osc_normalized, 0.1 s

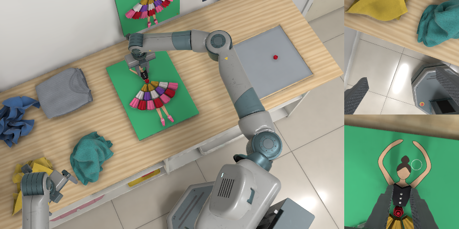R 724 -329 847, 0 0 -100, -49 -87 0, 32. L 560 324 1104, 0 0 -100, 0 -100 0, 128. Base. Camera 118 228 2479, 21 -27 -94, -81 -59 -1

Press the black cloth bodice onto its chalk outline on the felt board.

[0.003, -0.003, -0.001, -0.005, -0.029, 0.000, 0.62, 0.000, 0.000, 0.000, 0.000, 0.000, 0.000, -1.00, 0.000, 0.000, 0.000]
